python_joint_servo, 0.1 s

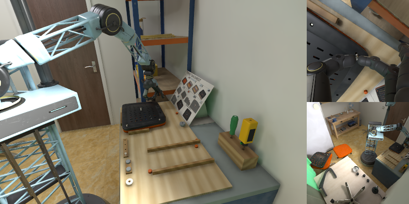R joints -82 66 18 70 -24 44 27, 37 839 79, 1 4 -100, 19 98 5, 3, tips 0 -16 158, 30 100 174, 0 10 160, -30 96 176. Torso joints 689. Base. Camera 798 -8 588, -60 68 -43, 77 64 -5
arm.servo_j([-1.428, 1.157, 0.312, 1.224, -0.420, 0.776, 0.470])
arm.gripper.move(0.003)
arm.move_thumb(0.000, -0.016, 0.158)
arm.move_index(0.030, 0.100, 0.174)
arm.move_middle(0.000, 0.010, 0.160)
arm.move_ring(-0.030, 0.096, 0.176)
torso.move(0.689)
base.move(0.000, 0.000, 0.000)

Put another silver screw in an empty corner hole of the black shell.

arm.servo_j([-1.435, 1.160, 0.300, 1.226, -0.411, 0.768, 0.509])
arm.gripper.move(0.000)
arm.move_thumb(0.000, -0.011, 0.155)
arm.move_index(0.030, 0.101, 0.174)
arm.move_middle(0.000, 0.001, 0.155)
arm.move_ring(-0.030, 0.095, 0.176)
